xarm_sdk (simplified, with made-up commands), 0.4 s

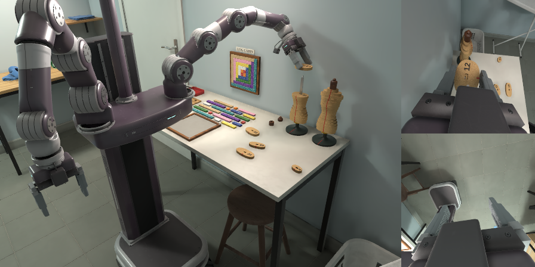R 307 -400 1006, 0 0 -100, 0 -100 0, 94. L 324 712 1109, 67 -7 -74, -10 -99 -1, 56. Base. Camera 1003 -499 1514, -67 56 -49, 67 74 -6
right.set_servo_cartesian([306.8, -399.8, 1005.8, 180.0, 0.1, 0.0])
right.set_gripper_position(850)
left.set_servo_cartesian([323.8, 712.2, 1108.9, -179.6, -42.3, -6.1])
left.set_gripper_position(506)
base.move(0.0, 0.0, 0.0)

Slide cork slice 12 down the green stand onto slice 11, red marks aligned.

right.set_servo_cartesian([306.8, -399.9, 1005.7, 180.0, 0.0, 0.0])
left.set_servo_cartesian([323.6, 712.1, 1094.7, -179.6, -42.3, -6.1])
left.set_gripper_position(415)
base.move(0.2, 0.0, 0.0)
